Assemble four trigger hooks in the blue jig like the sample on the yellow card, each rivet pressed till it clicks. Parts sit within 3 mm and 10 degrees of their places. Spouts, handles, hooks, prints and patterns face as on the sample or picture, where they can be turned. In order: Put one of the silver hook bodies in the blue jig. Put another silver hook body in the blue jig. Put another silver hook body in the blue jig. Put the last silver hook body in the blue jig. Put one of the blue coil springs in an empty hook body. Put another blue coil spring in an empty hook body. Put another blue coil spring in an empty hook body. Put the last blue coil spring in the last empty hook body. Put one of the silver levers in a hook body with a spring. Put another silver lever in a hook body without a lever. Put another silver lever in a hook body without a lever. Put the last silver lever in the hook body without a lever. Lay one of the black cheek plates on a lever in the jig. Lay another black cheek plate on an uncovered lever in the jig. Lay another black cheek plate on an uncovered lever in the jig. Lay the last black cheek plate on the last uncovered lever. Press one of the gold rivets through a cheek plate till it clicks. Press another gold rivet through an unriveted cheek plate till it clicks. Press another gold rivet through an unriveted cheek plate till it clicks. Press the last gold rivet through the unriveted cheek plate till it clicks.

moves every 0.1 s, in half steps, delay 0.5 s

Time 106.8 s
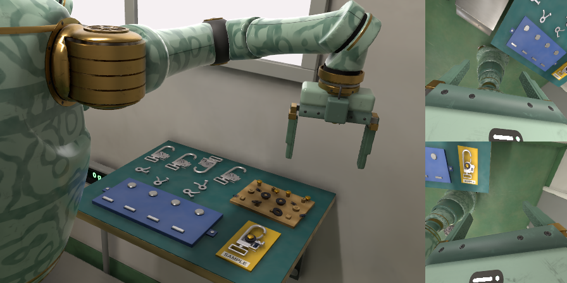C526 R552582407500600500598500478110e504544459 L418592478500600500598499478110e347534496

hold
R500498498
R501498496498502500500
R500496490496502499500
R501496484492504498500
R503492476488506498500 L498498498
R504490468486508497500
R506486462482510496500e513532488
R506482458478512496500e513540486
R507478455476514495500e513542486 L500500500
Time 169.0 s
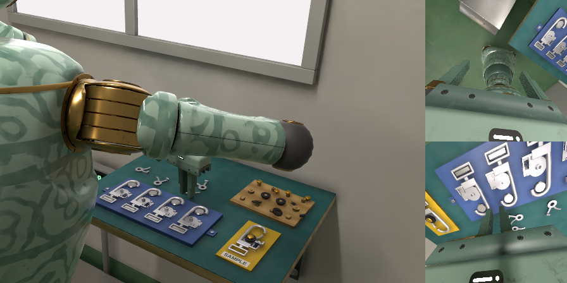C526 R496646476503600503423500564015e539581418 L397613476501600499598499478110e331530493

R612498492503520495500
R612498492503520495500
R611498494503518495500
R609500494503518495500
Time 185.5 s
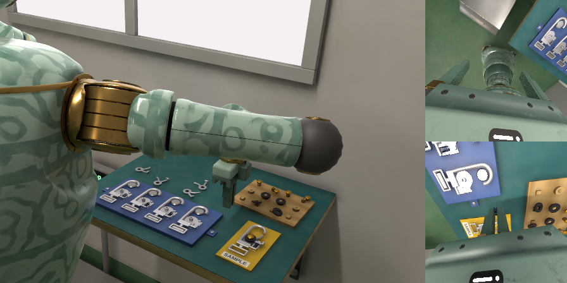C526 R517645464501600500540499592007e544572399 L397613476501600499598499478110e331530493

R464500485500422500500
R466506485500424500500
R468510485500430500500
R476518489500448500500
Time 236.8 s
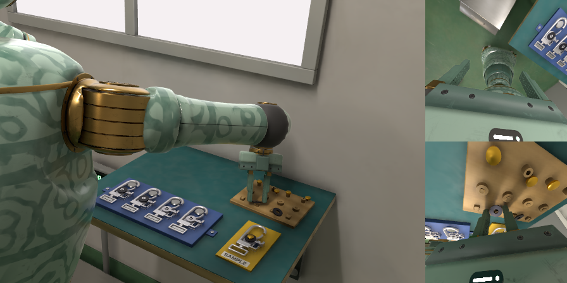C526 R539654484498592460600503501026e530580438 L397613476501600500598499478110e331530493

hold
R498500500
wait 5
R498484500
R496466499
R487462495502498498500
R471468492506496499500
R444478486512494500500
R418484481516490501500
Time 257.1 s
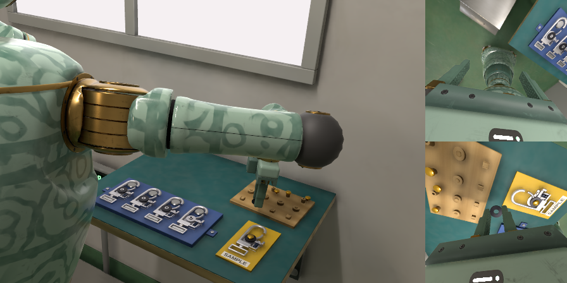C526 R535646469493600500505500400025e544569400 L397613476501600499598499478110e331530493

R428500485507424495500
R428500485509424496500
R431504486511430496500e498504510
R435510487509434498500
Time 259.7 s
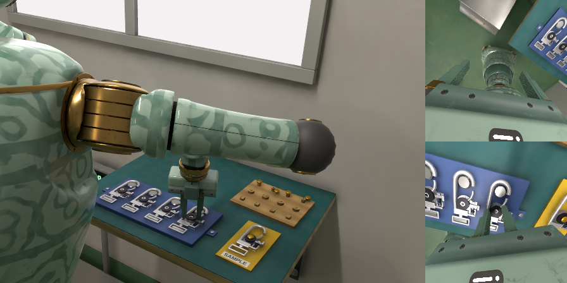C526 R496652461499599512600501493025e543575405 L397613476501600499598499478110e331530493

hold
hold
hold
R498498500
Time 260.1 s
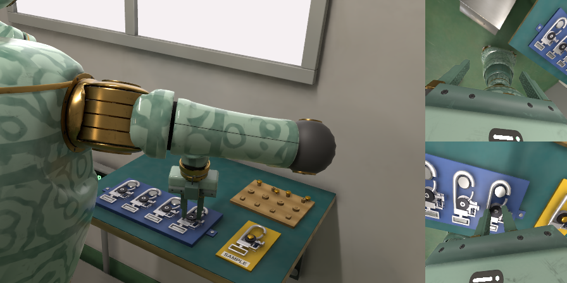C526 R496652461499599512600501493025e543575405 L397613476501600499598499478110e331530493

hold
hold
R500498498
R500500498
R500502498
R500504500
R498506500
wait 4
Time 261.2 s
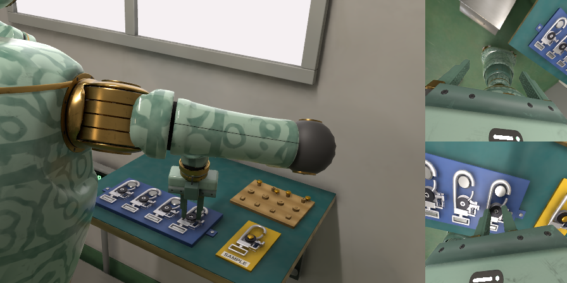C526 R496652461499599512600501493025e543575404 L397613476501600500598499478110e331530493

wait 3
R498500498500500500510
R498500498500500500508
hold
hold
R500494500
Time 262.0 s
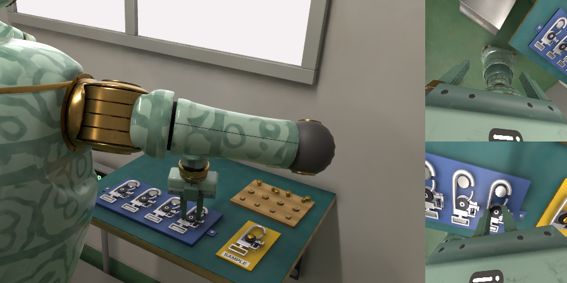C526 R495653461499599512600501493025e543575405 L397613476501600499598499478110e331530493

R500482500
R507472506
R517470516
R536476534498500500491
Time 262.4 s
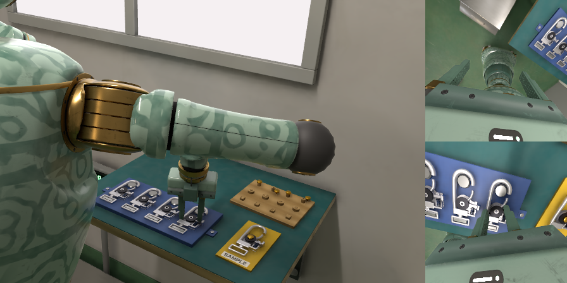C526 R495653461500599512600501493033e543575405 L397613476501600500598499478110e331530493

R558482555496500499500
R571490570494500499500
R578494579494500499500
R582498580494500499500
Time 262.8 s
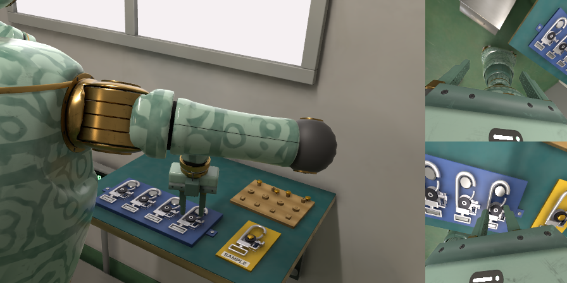C526 R496649462500599512600501493033e543574404 L397613476501600500598499478110e331530493

R584498578496500499500
R584498578496500499500
R584498580494500499500
R582502580495500497500
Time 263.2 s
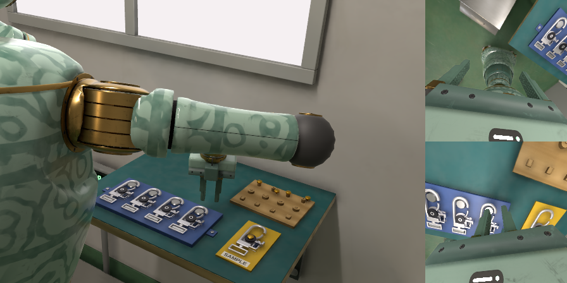C526 R507646472500600509600501493024e543573407 L397613476501600500598499478110e331530493

R578504575496500497500
R565506562496500497500
R546508542
R526512524
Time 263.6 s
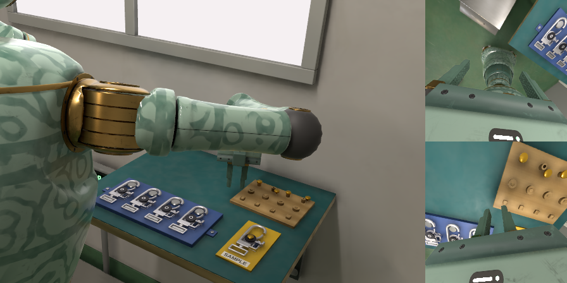C526 R526646491499600504600501493024e540574418 L397613476501600500598499478110e331530493

R513516509
R504514503
hold
hold
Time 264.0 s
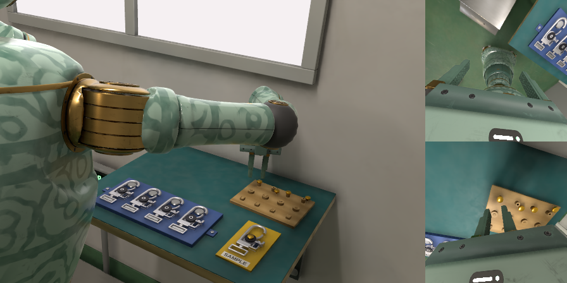C526 R541647506500600500600500493024e533577434 L397613476501600500598499478110e331530493

hold
R500508498
R500516498
R498516500
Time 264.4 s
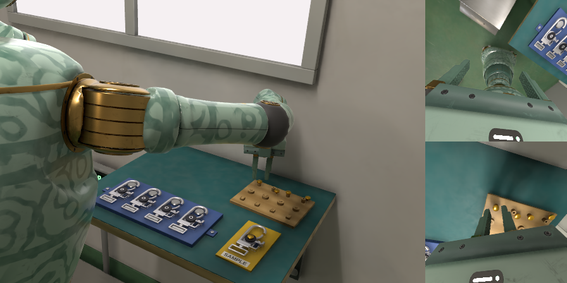C526 R544650508501600500600499493024e530579438 L397613476501600500598499478110e331530493

R498510500
hold
hold
R500498500500500500483
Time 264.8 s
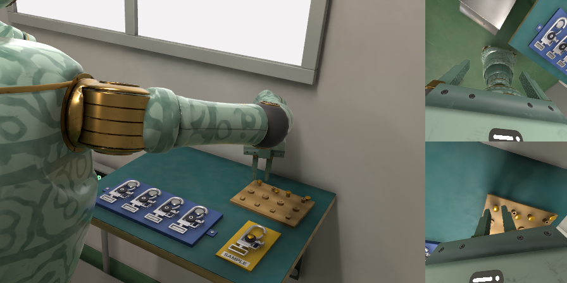C526 R544651508501600500600499493024e530580438 L397613476501600500598499478110e331530493

hold
hold
hold
hold
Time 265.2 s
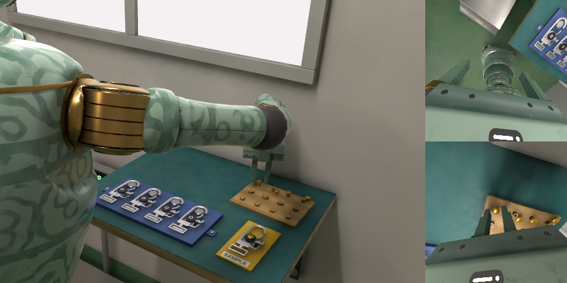C526 R543653508501600500600499493024e530581439 L397613476501600499598499478110e331530493

hold
R500482498e506484501
R498466498
R484460497
R467466493
R439474488
R416484483
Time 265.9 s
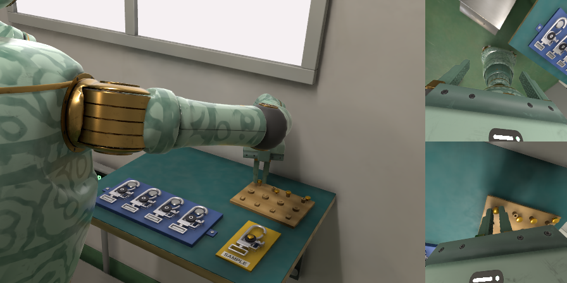C526 R543653508501600500600499493014e530581439 L397613476501600499598499478110e331530493

R402492480
R396496479
R392498480
R392500480
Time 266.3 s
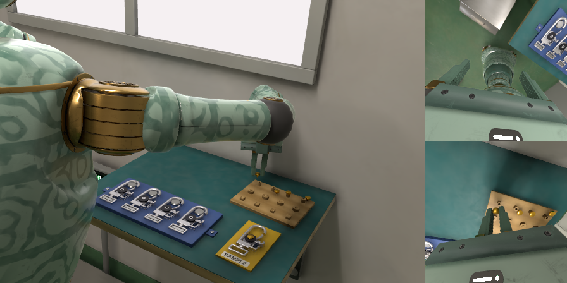C526 R540646507501600500600499493014e532576437 L397613476501600499598499478110e331530493

R392500478
R392500478
R392500480
R392500480
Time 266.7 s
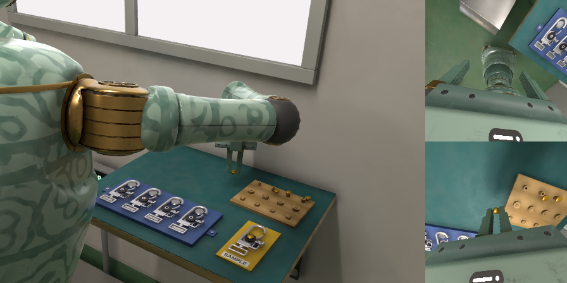C526 R521644503502600501600498493014e534575433 L397613476501600499598499478110e331530493

R392500480
R394500478
R394498478
R394500478
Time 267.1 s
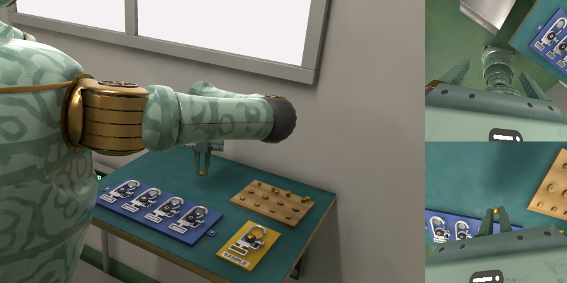C526 R499644499501600501600499493014e532575436 L397613476501600499598499478110e331530493

R396504481
R406508483
R428516485
R453522490
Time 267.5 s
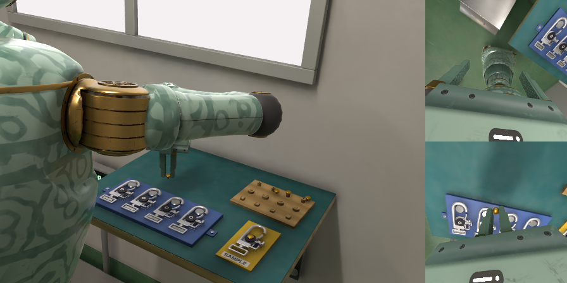C526 R476644495501600501600499493014e526576445 L397613476501600499598499478110e331530493

R479522494
R495518497
R500510500
hold
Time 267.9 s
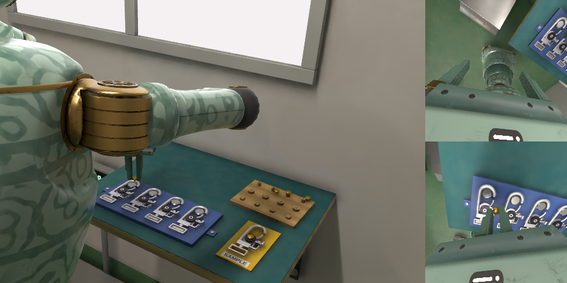C526 R455645491502600501600499493014e516577456 L396613476501600500598499478110e331530493

hold
hold
hold
hold
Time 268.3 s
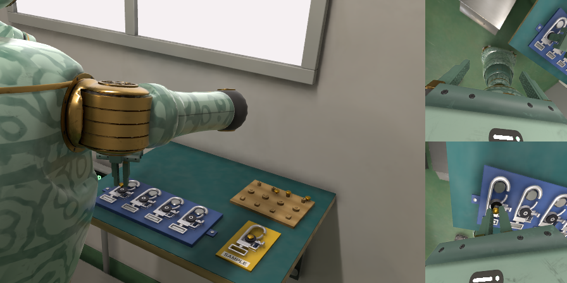C526 R448649489501600501600499493014e512580458 L397613476501600500598499478110e331530493

R502498500
hold
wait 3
R500502498500502500500
R500506498
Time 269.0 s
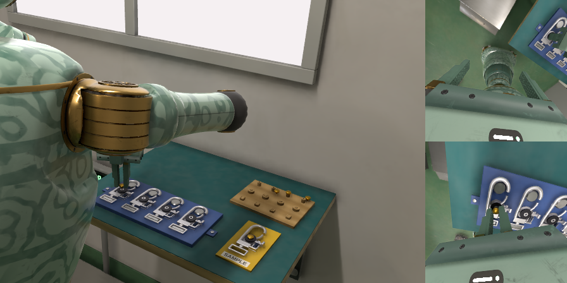C526 R449650490501600501600499493014e512581458 L396613476501600499598499478110e331530493

R500508500
R500508500
R500510500
R500510500
R500508498
R500512498
R500516498
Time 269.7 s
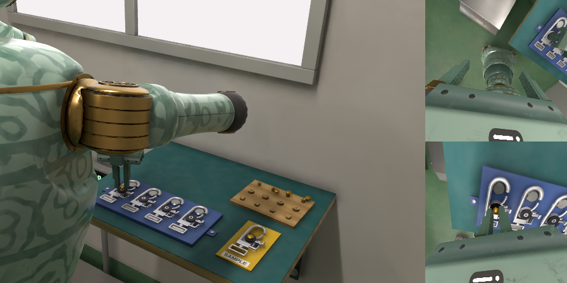C526 R449651489501600501600499492014e512581458 L397613476501600500598499478110e331530493

R500520498
R500524498
R500530498
R500534498
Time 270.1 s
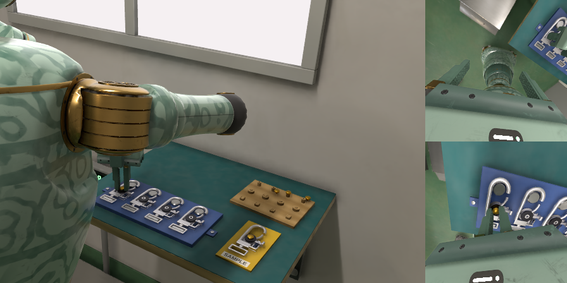C526 R449652490501600501600499492014e512582458 L396613476501600500598499478110e331530493

R500538498
R500500502
hold
R500500500
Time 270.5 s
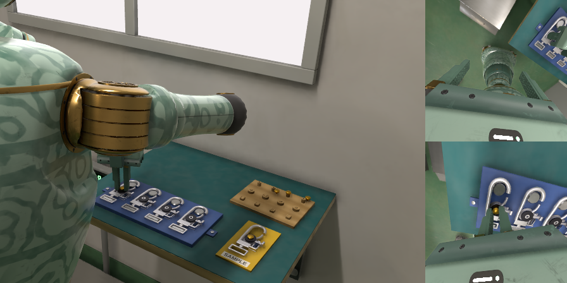C526 R449652490501600502600499492014e511582458 L396613475501600500598499478110e331530493

hold
hold
hold
R500500498500500500510
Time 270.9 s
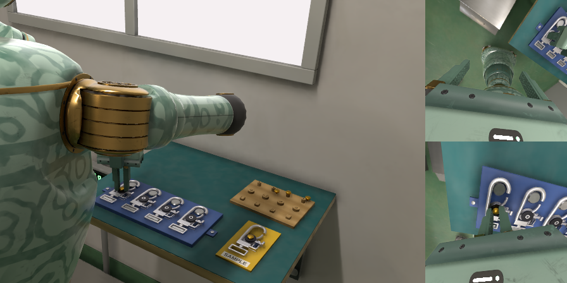C526 R449652490501600501600499492014e511582458 L396613475501600500598499478110e331530493

R500500498500500500508
hold
hold
R498494500
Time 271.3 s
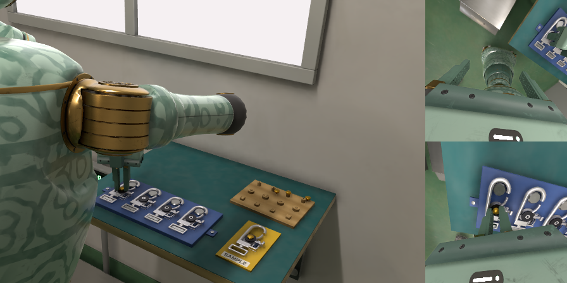C526 R449653490501600501600499492014e511582458 L396613476501600500598499478110e331530493

R498482500
R504474499
R518474500500498500500
R540478502500494500503
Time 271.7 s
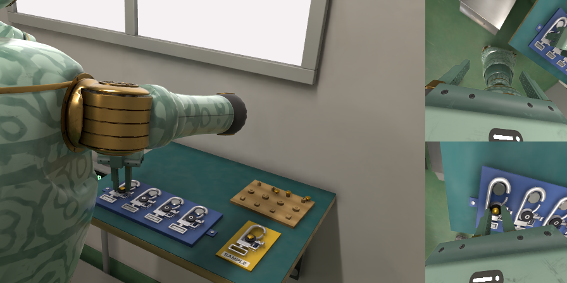C526 R449653490501600501600499492022e511582458 L397613476501600500598499478110e331530493

R570484506500490500500
R591490506500486500500
R601496506500486500500
R603500507500486498500
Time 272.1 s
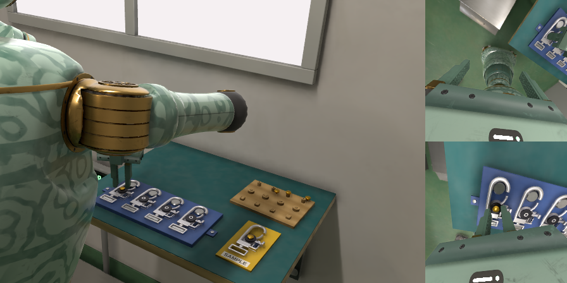C526 R449650490501600501600499492022e512580458 L396613476501600499598499478110e331530493

R607500508498486498500
R605498507500484500500
R605500505500484500500
R605500505500486498500
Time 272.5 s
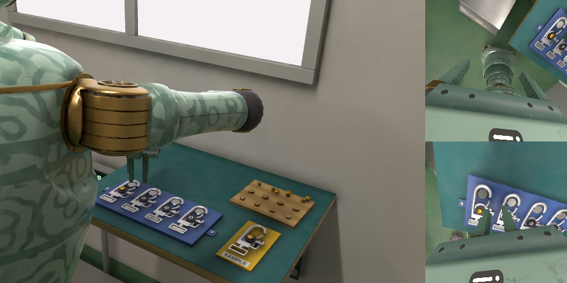C526 R462646491501600501600499499025e521578451 L396613476501600499598499478110e331530493

R607500508500486498500
R607498508500486500500
R605500507500484500500
R605500507500484498500
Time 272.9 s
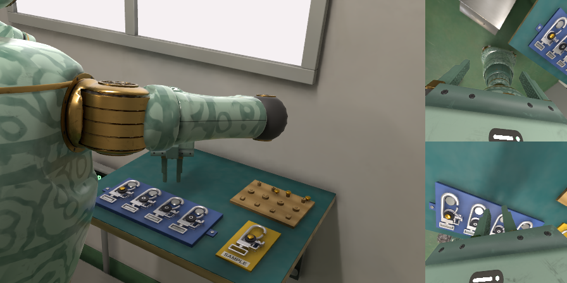C526 R484646492501600500600499510025e531577439 L396613476501600499598499478110e331530493

R603500507500486498500
R605498507500486498500
R603498507500484500500
R604500509500484498500
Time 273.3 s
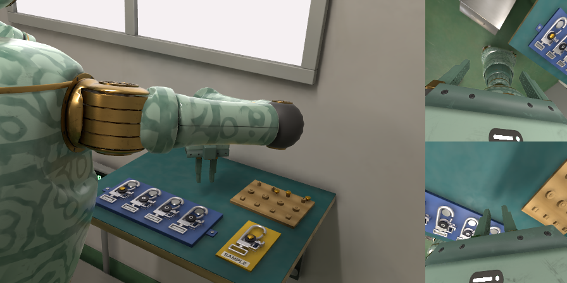C526 R507646494500600500598500520025e536576430 L397613476501600499598499478110e331530493

R598504508500486498500
R586508508500488498500
R562514505500490498500
R538518504
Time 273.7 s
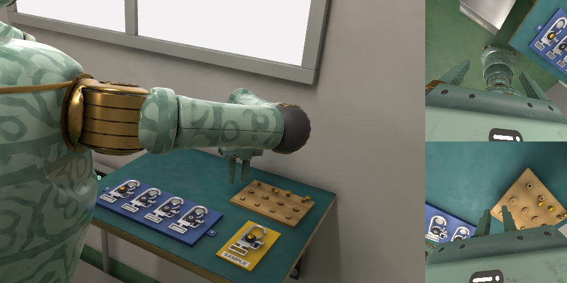C526 R529646496501600500595500531025e538576426 L397613476501600500598499478110e331530493

R514516501
R502512500
hold
hold
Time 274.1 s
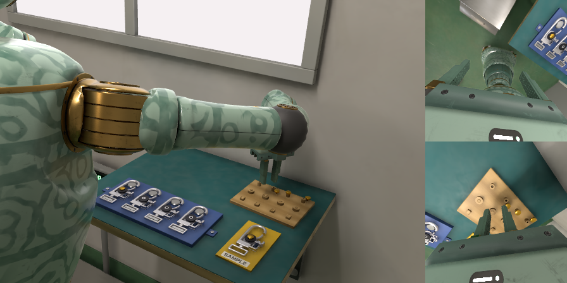C526 R550647497500600499591500540025e536577428 L397613476501600500598499478110e331530493

hold
R500500500
hold
hold
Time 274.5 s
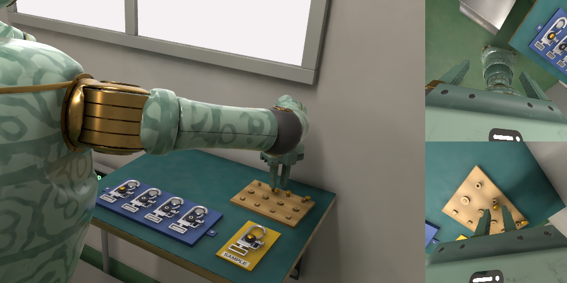C526 R555650498501600499590500543025e535579430 L397613476501600500598499478110e331530493

R498508500
R498516500
R500516500
R500508500
hold
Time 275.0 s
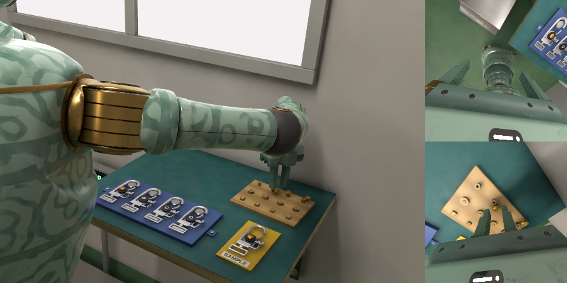C526 R555651498501600499590499543025e535579430 L397613476501600499598499478110e331530493

R500500498
R500500498500500500482
hold
hold
